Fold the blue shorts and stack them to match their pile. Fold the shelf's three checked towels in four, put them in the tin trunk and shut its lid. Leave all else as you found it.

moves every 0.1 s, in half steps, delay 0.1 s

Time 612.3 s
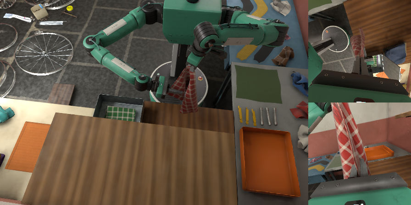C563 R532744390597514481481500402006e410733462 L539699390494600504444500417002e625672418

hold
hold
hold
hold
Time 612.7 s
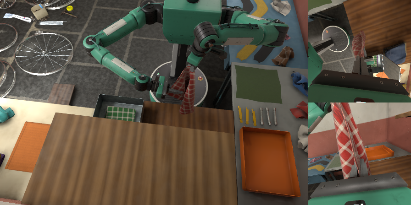C563 R532744390597514481481500402006e410733462 L539699390494600504444500417002e625672418

hold
hold
hold
hold
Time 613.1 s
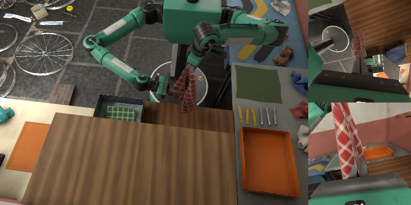C563 R532744390597514481481500402006e410733462 L539699390494600504444500417002e625672418

hold
hold
hold
hold
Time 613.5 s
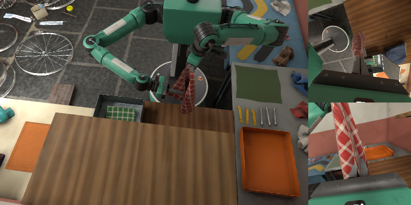C563 R532744390597514481481500402006e410733462 L539699390494600504444500417002e625672418

hold
hold
hold
hold
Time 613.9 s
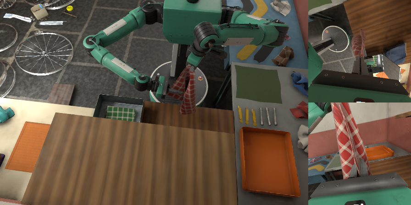C563 R532744390597514481481500402006e410733462 L539699390494600504444500417002e625672418

hold
hold
hold
hold
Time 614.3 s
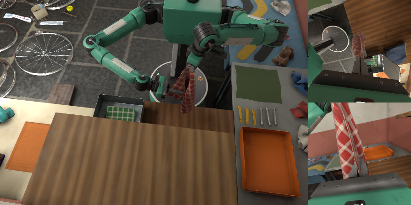C563 R532744390597514481481500402006e410733462 L539699390494600504444500417002e625672418

hold
hold
hold
hold
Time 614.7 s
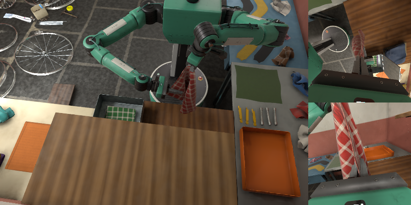C563 R532744390597514481481500402006e410733462 L539699390494600504444500417002e625672418

hold
hold
hold
hold
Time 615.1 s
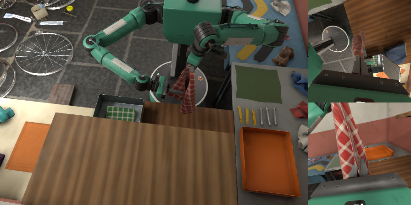C563 R532744390597514481481500402006e410733462 L539699390494600504444500417002e625672418

hold
hold
R498502504
R492508503
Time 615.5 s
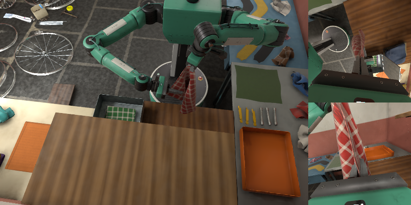C563 R532744390597514481481500402006e410733462 L539699390494600504444500417002e625672418

R488514503
R483516504
R483518504
R483518504
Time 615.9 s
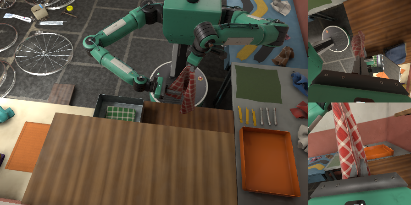C563 R529747390597514481481500402006e409735464 L539699390494600504444500417002e625672418

R482520505
R482520505
R485518503
R488514503
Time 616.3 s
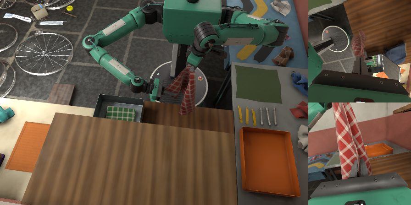C563 R525751391597514481481500402006e407738468 L539699390494600504444500417002e625672418

R491510504
R495506503
R498502501
hold
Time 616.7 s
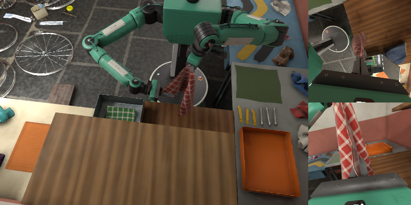C563 R522754391597514481481500402006e406739469 L539699390494600504444500417002e625672418

hold
hold
hold
hold
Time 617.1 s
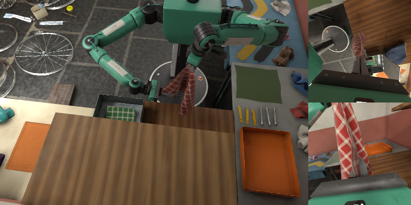C563 R522754391597514481481500402006e406740469 L539699390494600504444500417002e625672418

hold
hold
hold
hold
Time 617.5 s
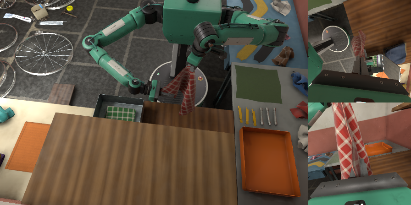C563 R522754391597514481481500402006e406740469 L539699390494600504444500417002e625672418

hold
hold
hold
hold
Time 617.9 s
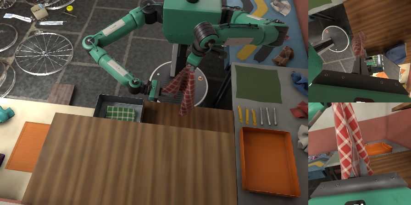C563 R522754391597514481481500402006e406740469 L539699390494600504444500417002e625672418

hold
hold
hold
R498496504502500503500
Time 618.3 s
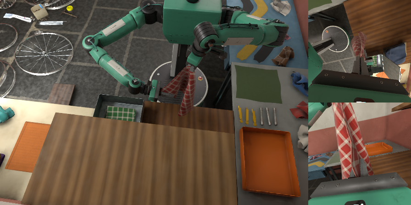C563 R522754391597514481481500402006e406740469 L539699390494600504444500417002e625672418

R493496505502500506500
R489494505501500509500
R486494505501500512500
R483492504502500513500
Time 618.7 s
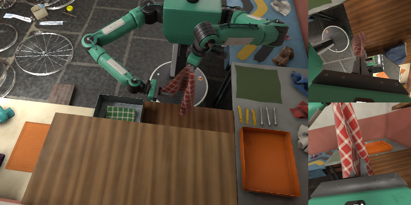C563 R521754392597517481481500402006e405737470 L539699390494600504444500417002e625672418

R482492505503500515500
R482490505503500515500
R483490507502500513500
R485492506502500511500
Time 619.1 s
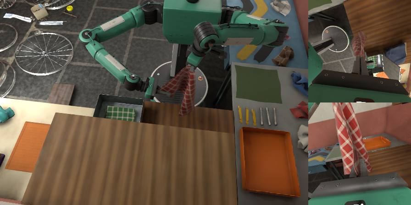C563 R516752392594527482481500402006e404729472 L539699390494600504444500417002e625672418

R489494505502500511500
R492496503501500509500
R495496503
R498496504499500503500
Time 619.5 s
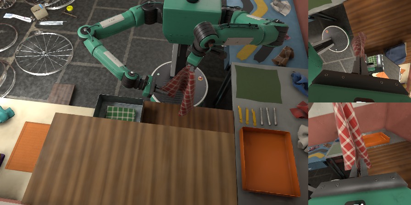C563 R513751393592535482481500402006e403724473 L539699390494600504444500417002e625672418

hold
hold
L504498502
hold
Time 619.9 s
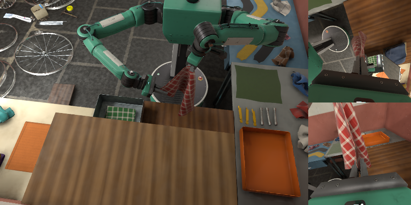C563 R513751393592536482481500402006e403723473 L539699390494600504444500417002e625672418

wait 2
R497494502
R492490503
R488488503
R489490505
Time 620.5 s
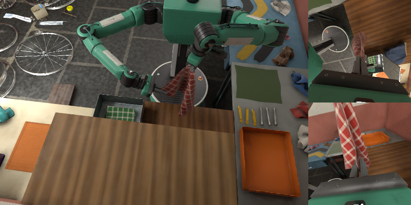C563 R512750393592536482481500402006e402723474 L539699390494600504444500417002e625672418

R495492503
R499496503
hold
R501498502500500500495
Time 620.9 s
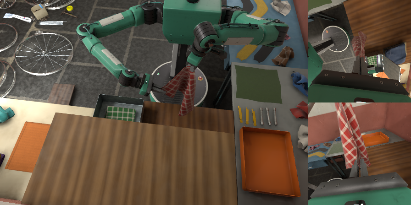C563 R510749394592536482481500402006e401723475 L539699390494600504444500417002e625672418

hold
hold
hold
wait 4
R500492507501498504500 L512502507499498503500
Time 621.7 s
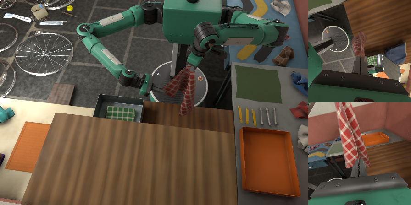C563 R510749394592535482481500402002e401723476 L539699390494600504444500417002e625672418

R496488515502498506500 L523508513501496504500
R492480524502498511500 L538514520500492507500
R490476531502496513500 L543518524501492509500e561512507
R488472532501496516500 L545520527501492509500
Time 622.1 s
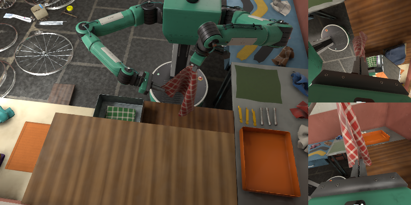C563 R508747396590539484482500402002e401720477 L543701392491600503447498415002e632674419

R490474531502496518500 L544522528502490511500
R495476532500498522500e499454513 L539526529502492513500
R500478536499500527500 L536530528503494515500
R504478538499500530500 L536530531504494517500
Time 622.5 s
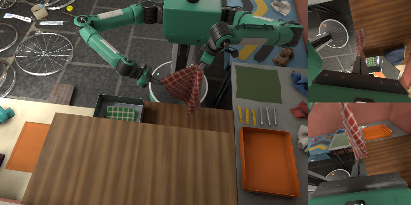C563 R506742403585551486484499401002e400712481 L551706398483598504453495412002e647678421

R504476538499500530500 L536530531504494517500
R503476537498500528500 L535530530504494517500
R503478537498500528500 L532530529502494518500
R505480535499502530500 L527530530501494516500
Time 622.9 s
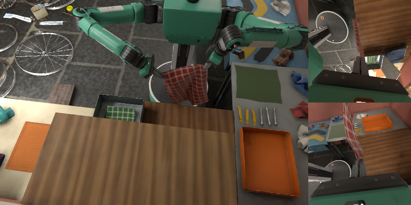C563 R506737410572568485484495401002e401702484 L559713404471596505458492410002e661685424

R508480533498502528500 L524530528502496513500
R510480532498502528500e524442496 L522530529502498513500
R508482533498504528500 L521530527500498514500
R509482530498504526500 L520526525500498514500
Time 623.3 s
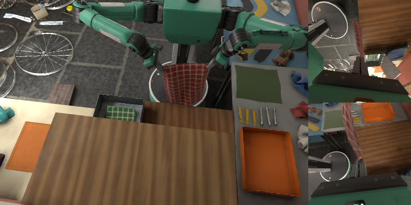C563 R508734417556581483485490402002e404691484 L564720410461592506462489408002e673693428

R506484527499502523500 L517522522501498512500
R504488519500500517500 L513516515500498507500
R503492515499500513500 L508512512501498504500
R501494509 L503506508
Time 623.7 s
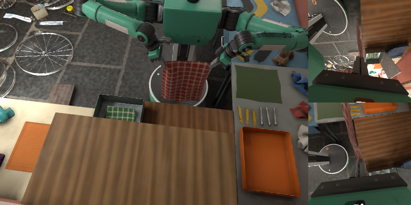C563 R509731423541589481485487402002e409681483 L568725414453588505464486408002e681699433

hold
hold
hold
hold
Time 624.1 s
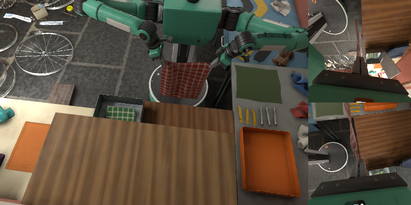C563 R509730423538590481485486402002e410680483 L568726414452588506464486408002e682700433

hold
hold
hold
hold
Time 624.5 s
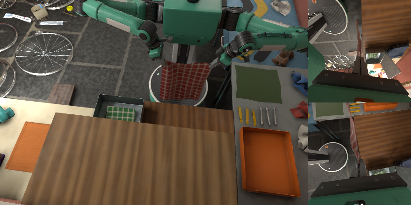C563 R509730423538590481485486402002e410680483 L568726414452588506464486408002e682700433

hold
hold
hold
hold
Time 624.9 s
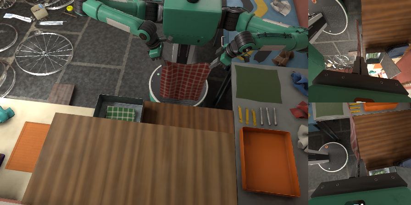C563 R509730423538590481485486402002e410680483 L568726414452588506464486408002e682700433

hold
hold
hold
hold
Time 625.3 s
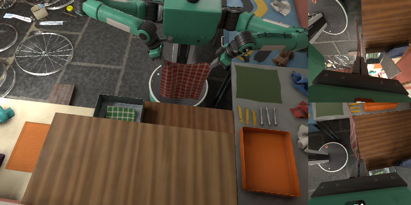C563 R509730423538590481485486402002e410680483 L568726414452588506464486408002e682700433

hold
hold
hold
hold
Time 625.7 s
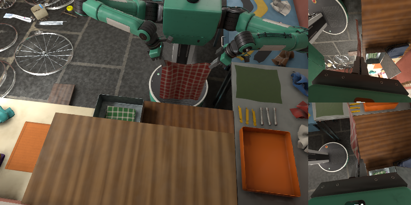C563 R509730423538590481485486402002e410680483 L568726414452588506464486408002e682700433

hold
hold
hold
hold
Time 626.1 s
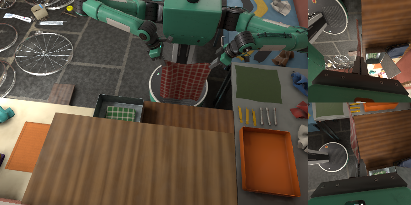C563 R509730423538590481485486402002e410680483 L568726414452588506464486408002e682700433

hold
hold
hold
hold
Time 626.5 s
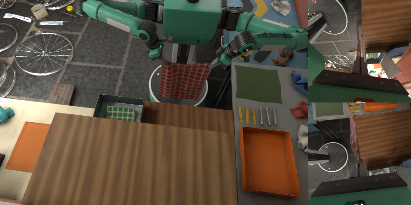C563 R509730423538590481485486402002e410680483 L568726414452588506464486408002e682700433

hold
hold
hold
R501514504502500499500 L501514504
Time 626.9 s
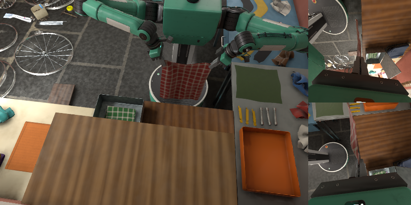C563 R509730423538590481485486402002e410680483 L568726414452588506464486408002e682700433

R500532507503500501500 L501532509503500501500e504508502
R502552511504500499500 L501552512506500498500
R503562512506500498500 L501562512506498498500
R502570513507500500500e498520482 L502570511506498498500
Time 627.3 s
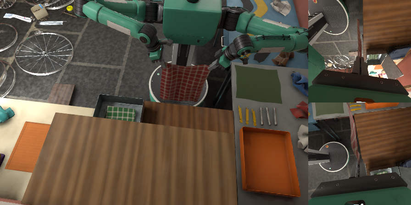C563 R509737424539591483485488402002e409682482 L568733416452588508464489407002e683702434

R500572510507500500500e499520481 L502570511506500498500
R499570503507500500500e500526476 L502572503508500497500
R498570494509500499500e502528472 L498572494508500497500
R497572488509500499500e506526469 L497570488508500497500
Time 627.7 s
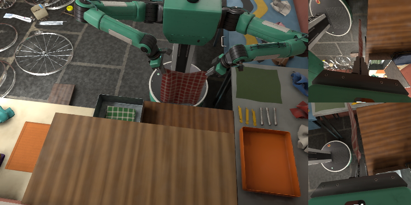C563 R510752426539591489485494401002e409687478 L568748417454588512465494407002e683708433

R497568485508500497500e509524470 L498568482507498495500
R495556472506500498500e511528466 L496558469507496495500
R494544456507500500500e513526462 L493546454506492498500
R493540447507500500500 L492540445506488498500
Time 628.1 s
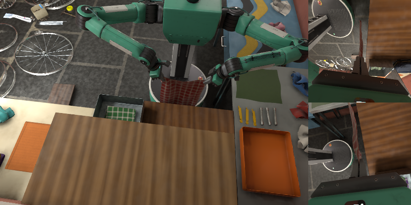C563 R509766422541591495485501401002e410693471 L568763413456588517465501406002e681714429

R493538447504500499500 L492540442506488498500
R493534447503500501500 L491538441504490499500
R492530445 L490532439502490499500
R490526439499500503500 L490526436499490498500e473508478
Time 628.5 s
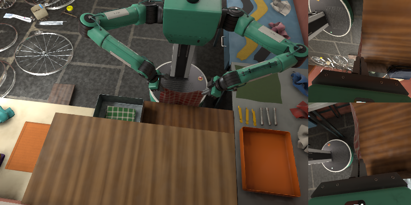C563 R507775410541591499485505401002e413698464 L566772400456588518473506404002e676718425

R489520435498500504500 L490522432494490499500e470506477
R491518434495500503500 L490520429493490500500e471506479
R492518435493502505500 L490520432493490500500
R490518436492500506500 L490520432493492500500
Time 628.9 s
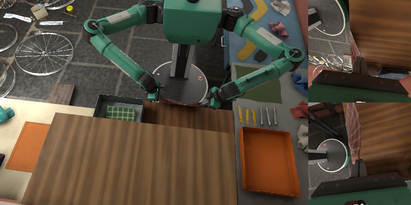C563 R505780396539592498485504401002e418701456 L563778385455589513479504402002e670720420

R489516435492500506500e532508466 L490518432493492500500
R489514430490502507500 L490516429488494501500
R489510427487502509500 L489512427486496500500
R490508429484500508500 L489510427484498501500e465504480
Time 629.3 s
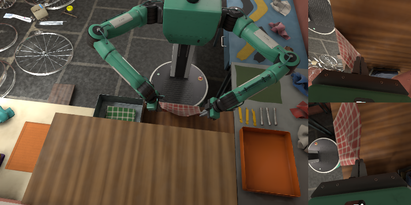C563 R503784381535593493484498401002e424703450 L561782370455589505484498401002e664722416

R489510427484500508500 L489510427482500502500
R489510427484500508500e533510470 L489508427481500501500
R490508429483502507500e533508470 L489508427483498500500
R490508436485502506500e529512475 L490508436486498500500
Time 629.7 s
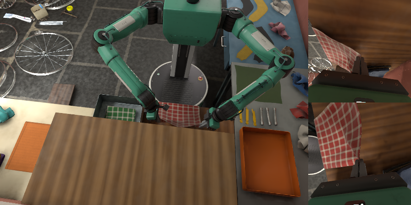C563 R500787365529594483485487402002e430705444 L558785354454589495484486402002e657723412

R492508445487500506500 L492508445487500502500
R493502458489500505500 L495504457488500501500
R496500473 L495502472491500501500
R497498488497500502500 L498500487
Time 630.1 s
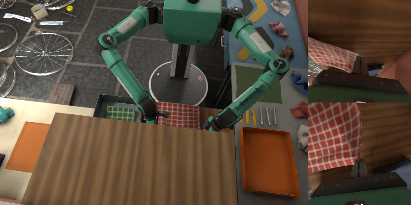C563 R498789352525593474485477404002e435707440 L557787341454588487485478404002e651725410

hold
R501498502
hold
hold
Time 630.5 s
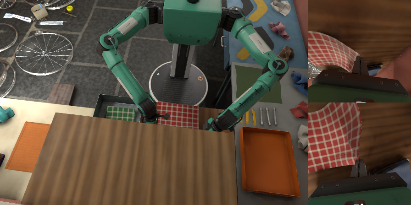C563 R498789350524593473485476404002e436707439 L556787339453587485485476404002e650726409

hold
R499498503 L499496503
R498498504 L498496504
hold
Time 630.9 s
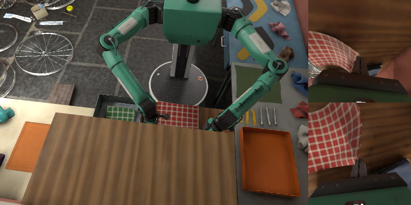C563 R498789350524593473485476404002e436707439 L556787339453587485485476404002e651726409

hold
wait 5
R501496502 L500494500
R500492500498500501500 L499492498
R501486497497502502500 L499488498
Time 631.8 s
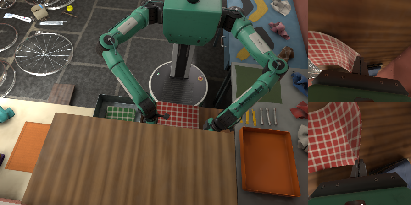C563 R498789351524593473485476404002e436707439 L556787339453587485485476404002e650726409

R501484497494502502500 L499484498497498499500
R502484499 L501484497
R500484500497500502500 L501486497498500501500
R500488500 L499490498498500501500
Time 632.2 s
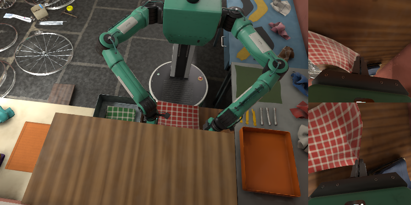C563 R498786350523593471485474405002e436706440 L556784338454587484485475404002e650725409

R500492500498500501500 L500492500
hold
hold
hold
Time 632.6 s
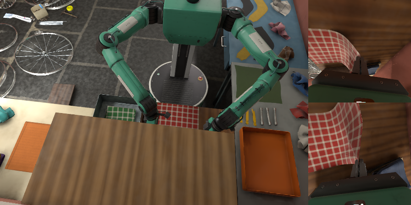C563 R498785349522593470485473405002e436705440 L556783338453587484485474404002e650724409

hold
hold
hold
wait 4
R501498509498500501500 L501498512494502502500
